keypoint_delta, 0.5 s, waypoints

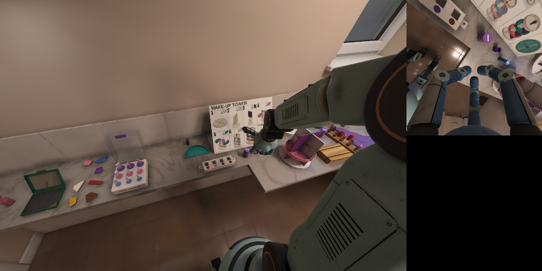R 262 501 416, 9 95 30, 90 -21 38, 14, tips 0 -15 147, 13 7 146, -13 8 147. Base. Head -14 44. Camera 685, 0 70 72, 100 0 0

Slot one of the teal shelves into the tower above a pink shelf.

R295509561525502492539501453t500499500i500500500m500500500 B500500500
